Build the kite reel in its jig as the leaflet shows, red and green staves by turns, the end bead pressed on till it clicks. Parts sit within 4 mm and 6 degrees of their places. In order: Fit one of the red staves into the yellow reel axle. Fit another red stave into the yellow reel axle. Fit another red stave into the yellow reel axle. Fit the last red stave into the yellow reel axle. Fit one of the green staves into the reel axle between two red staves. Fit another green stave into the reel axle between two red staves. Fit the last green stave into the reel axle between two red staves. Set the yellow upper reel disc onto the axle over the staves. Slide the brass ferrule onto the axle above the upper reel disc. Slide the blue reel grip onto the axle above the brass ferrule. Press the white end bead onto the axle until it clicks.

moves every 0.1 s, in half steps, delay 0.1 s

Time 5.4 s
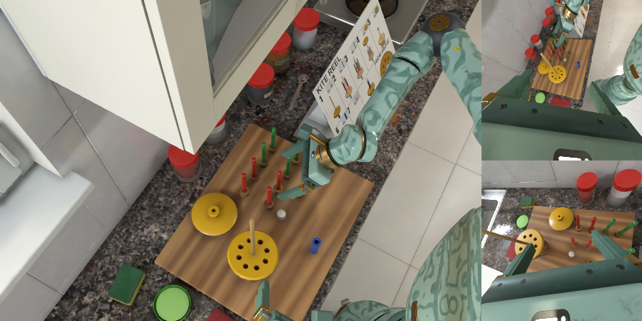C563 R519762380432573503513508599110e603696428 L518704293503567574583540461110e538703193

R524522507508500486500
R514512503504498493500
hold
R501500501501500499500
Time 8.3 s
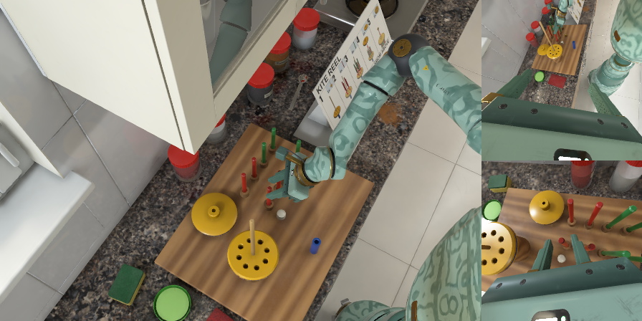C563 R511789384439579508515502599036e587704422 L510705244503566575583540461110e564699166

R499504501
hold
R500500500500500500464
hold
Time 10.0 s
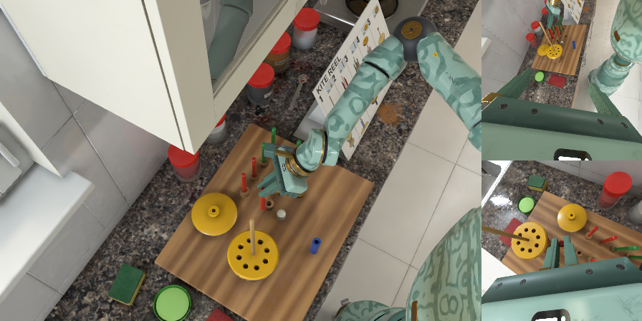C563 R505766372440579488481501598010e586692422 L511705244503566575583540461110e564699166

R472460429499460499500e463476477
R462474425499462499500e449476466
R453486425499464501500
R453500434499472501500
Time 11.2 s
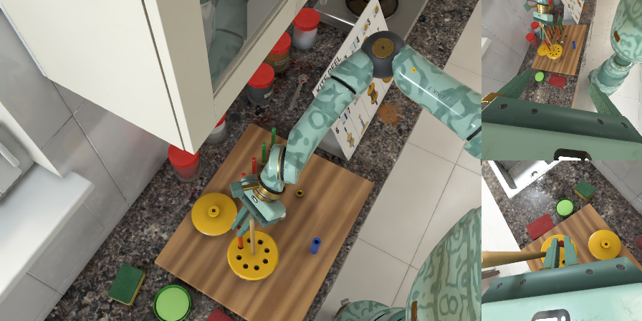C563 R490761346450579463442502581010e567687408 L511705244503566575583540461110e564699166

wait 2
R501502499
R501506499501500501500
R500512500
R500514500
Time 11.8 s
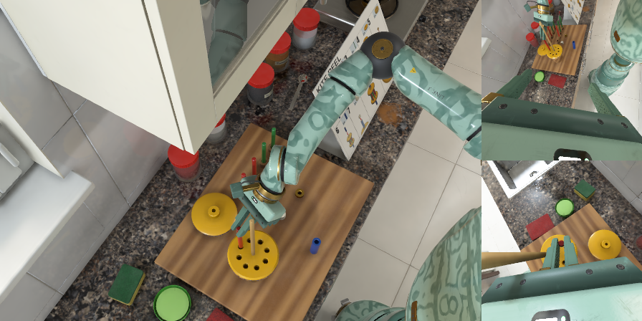C563 R490762345450578463442501582010e567687408 L511705244503566575583540461110e564699166

R500520500
R500522500
R503516500
hold
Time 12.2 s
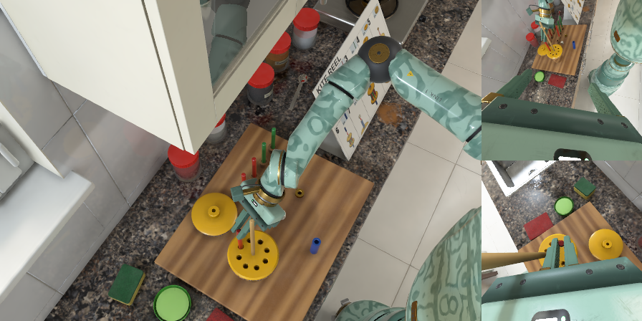C563 R490767345450579464442501582010e566690407 L511705244503566575583540461110e564699166

hold
hold
R500502500501500499510
R501502501501500499508
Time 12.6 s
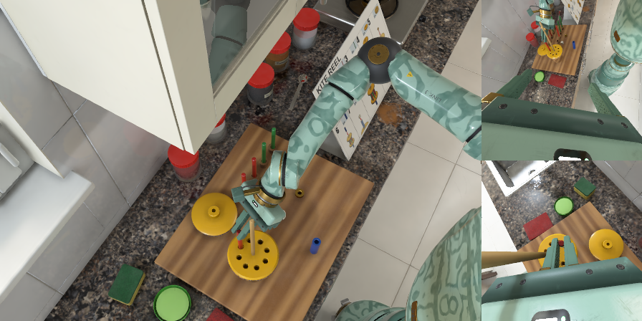C563 R490767345449578463442501582010e566690407 L511705244503566575583540461110e564699166

hold
hold
R501498499
hold
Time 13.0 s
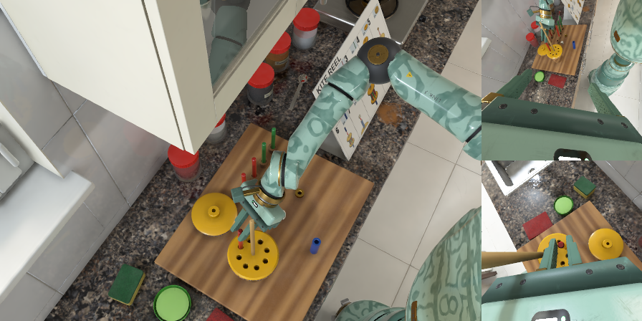C563 R490767346450579464442501582018e566690407 L511705244503566575583540461110e564699166

hold
hold
hold
hold
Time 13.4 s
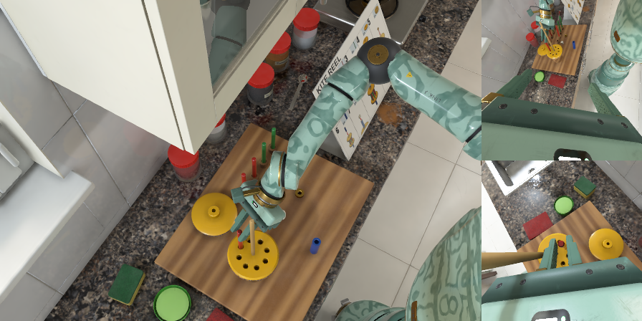C563 R490767345450579464442501582018e566690407 L511705244503566575583540461110e564699166

hold
hold
hold
hold
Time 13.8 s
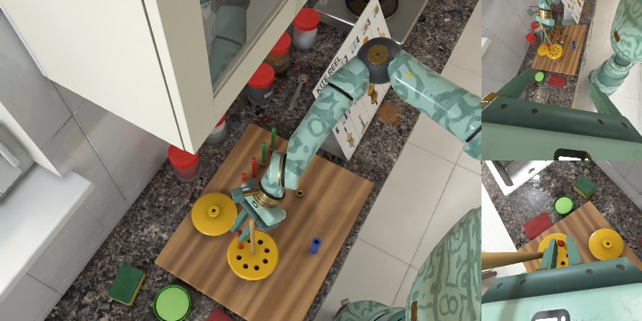C563 R490767345450579464442501582018e566690407 L511705244503566575583540461110e564699166

hold
hold
hold
hold
R506486506
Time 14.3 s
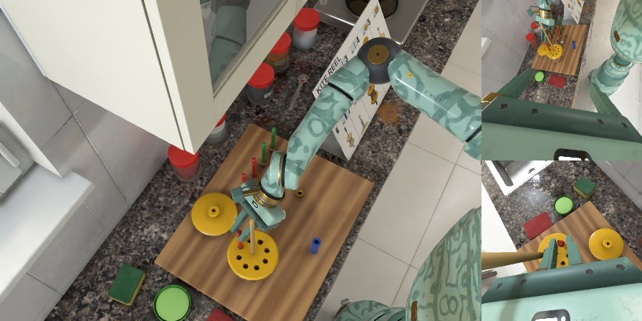C563 R490767345450579464442501582018e566690407 L511705244503566575583540461110e564699166

R511474511500502500500
R523476528499510501500
R534490545499522501500
R541500561500530503500
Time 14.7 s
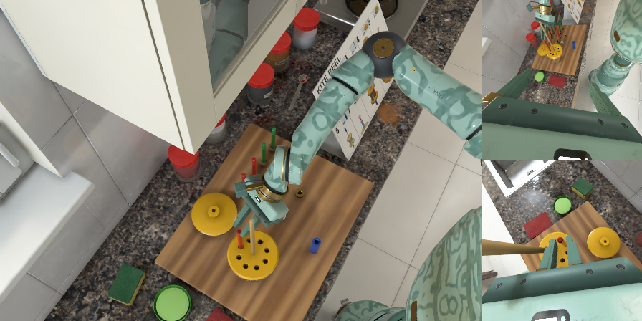C563 R493764348449578465445501583018e569688410 L511705244503566575583540461110e564699166

R542508568500536503518
R541512569500538503500
R540516565500540503500
R541520564499540504500
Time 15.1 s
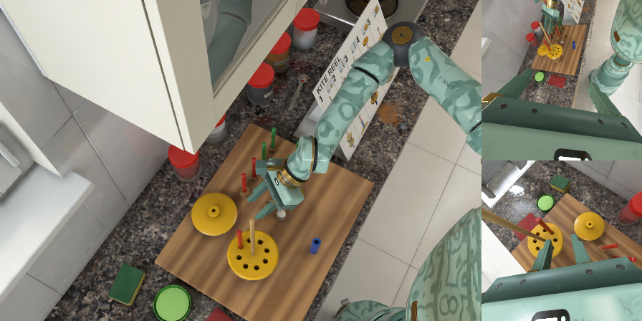C563 R502765362440577479467500594036e581692420 L511704244503566575583540461110e564699166

R542526562499538504500
R545528562500538503500
R550532564500540503500
R552532564500538503500
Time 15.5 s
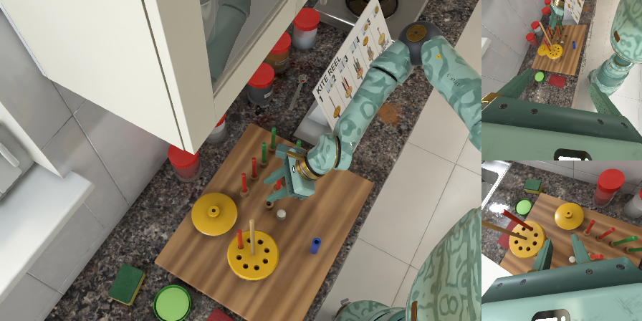C563 R511770376435576496495501600036e592698425 L511705244503566575583540461110e564699166

R555534564499536501500
R550530558500528500500
R542526548501520501500
R530518533501514501500
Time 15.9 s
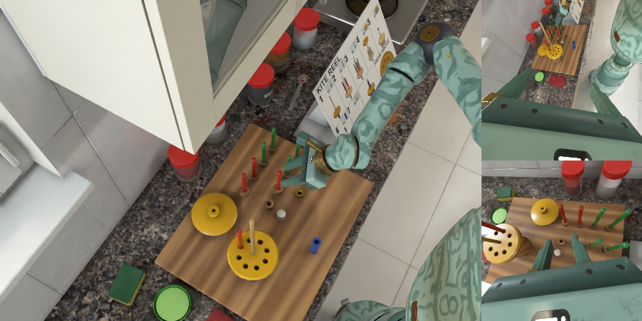C563 R522777389435575512520501598036e602702428 L511704244503566575583540461110e564699166

R517512520500508500500
R507506510
hold
R500500500
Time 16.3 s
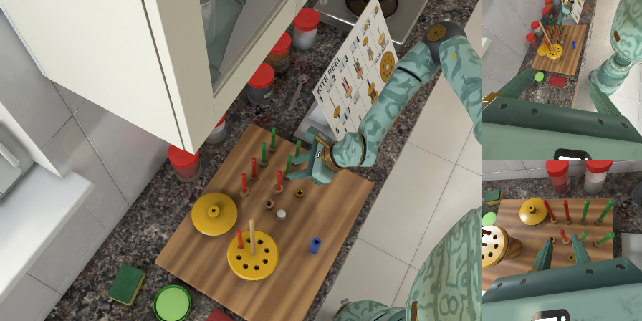C563 R526780394436575517526501596036e606703429 L511705244503566575583540461110e564699166

hold
hold
R477530506
R455556511e448518484
R456554510e449516483
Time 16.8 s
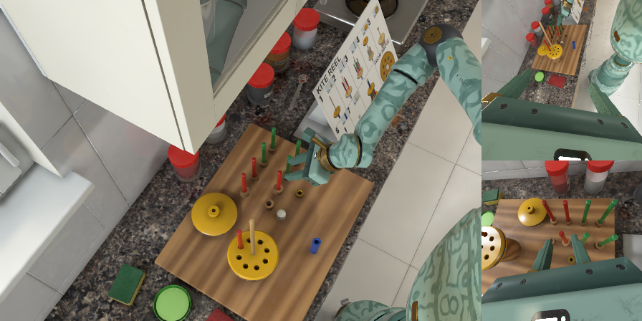C563 R523785395436575517526501596036e604704428 L511704244503566575583540461110e564699166

R472532506
R490514501
R500502500
hold
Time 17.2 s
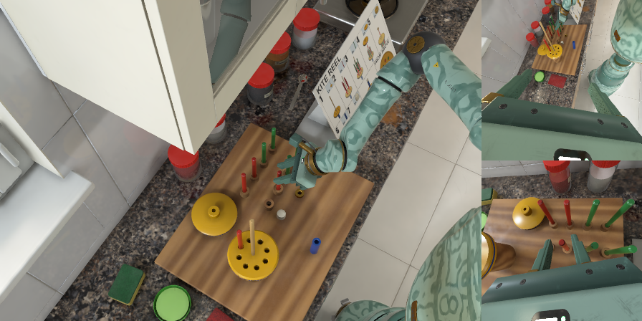C563 R517791396436575517526501596036e596707425 L511705244503566575583540461110e564699166

R500500500500500500464
R500500500
hold
hold
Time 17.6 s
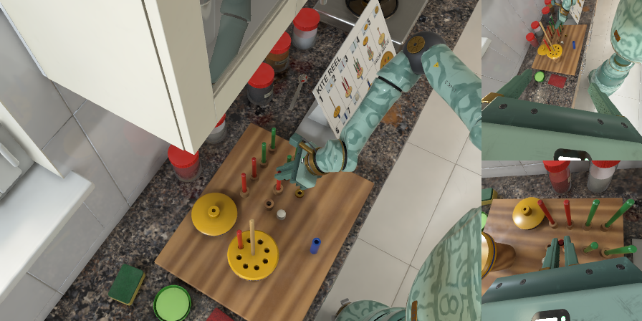C563 R517791396436575517526501596011e596707425 L511705244503566575583540461110e564699166

hold
hold
R500470500
R500444497
R500442477
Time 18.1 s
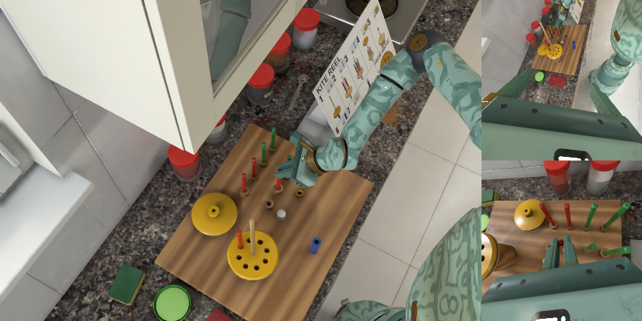C563 R517787396436575517526501596010e597706426 L511705244503566575583540461110e564699166

R497454455
R499460431
R500456415
R504454408500498500500
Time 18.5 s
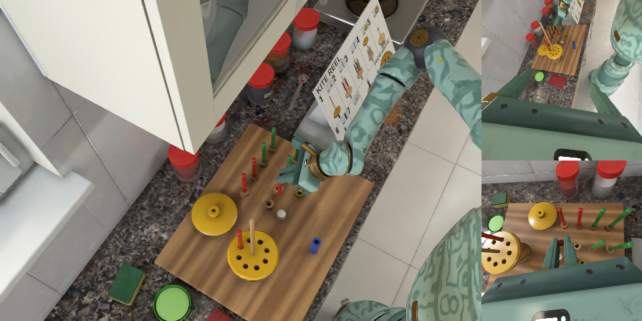C563 R517777385436575517526501596010e595703426 L511705244503566575583540461110e564699166

R507456405e438492475
R506456404
R501456405
R496458405
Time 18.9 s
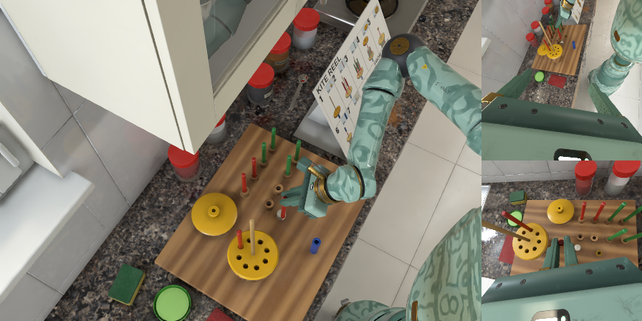C563 R519767365436575516525501597010e583702420 L511705244503566575583540461110e564699166

R490460405500498500500
R477462407
R463464410
R448472419
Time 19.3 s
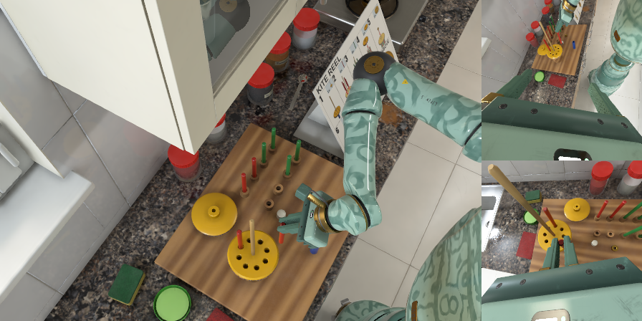C563 R515759345436575516525501597010e566701407 L511704244503566575583540461110e564699166

R435482432500498500500
R426492452
R426504472
R441516494
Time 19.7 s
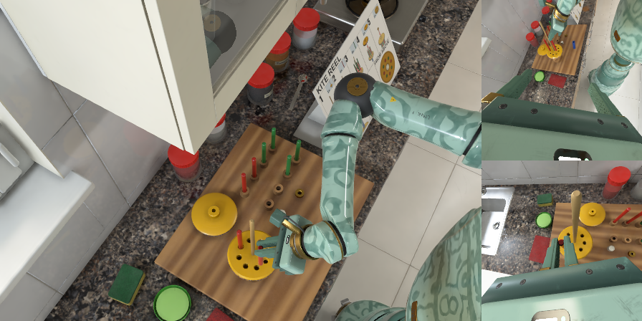C563 R501756332436575516525501597010e555699392 L511705244503566575583540461110e564699166

R459524510
R480522514
R497518514
R501510510
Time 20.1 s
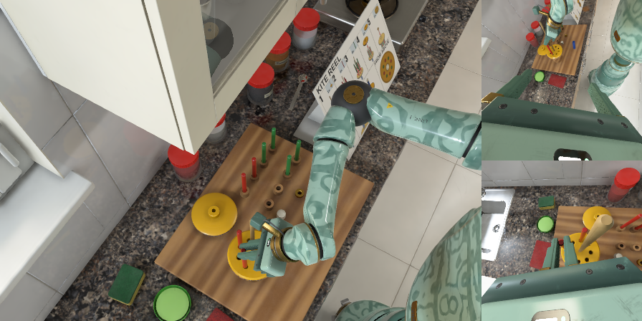C563 R493760333436575515524501597010e554702390 L511705244503566575583540461110e564699166

hold
hold
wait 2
R503506500
R503512500
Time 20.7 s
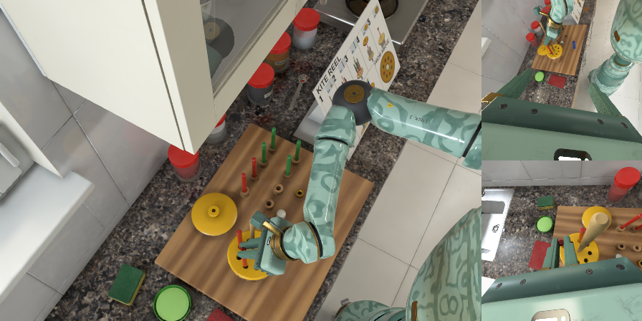C563 R494761334436575515524501597010e554703391 L511705244503566575583540461110e564699166

R500516500
R500516500
R500520500
R501522501
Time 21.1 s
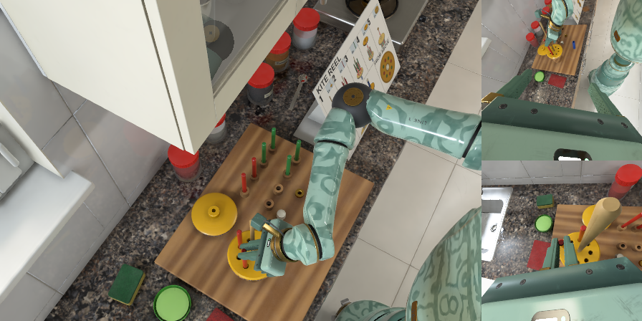C563 R494764334436575515524501597010e554705390 L511705244503566575583540461110e564699166

R501518501
R500506500
hold
hold
R500500500500500500510
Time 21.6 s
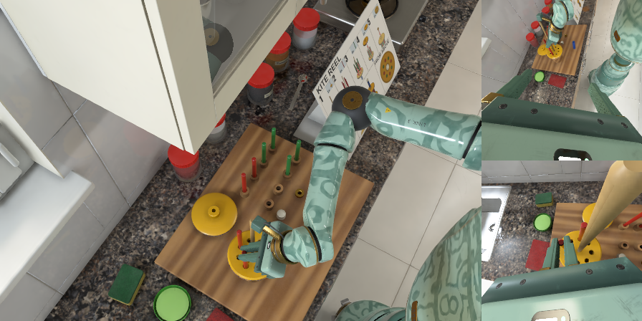C563 R494767334435575515524501597010e554707390 L511704244503566575583540461110e564699166

R500500500499500499508
hold
hold
hold
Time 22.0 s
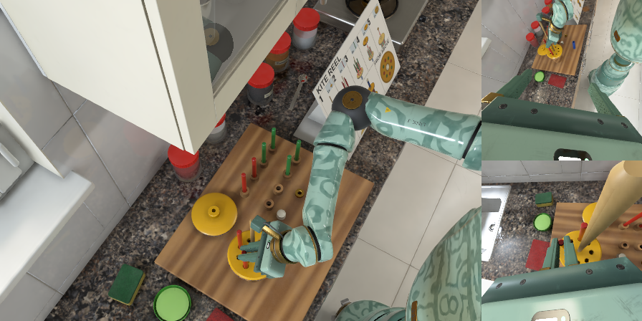C563 R494767334436575515524501597010e554706390 L511705244503566575583540461110e564699166

hold
hold
hold
hold
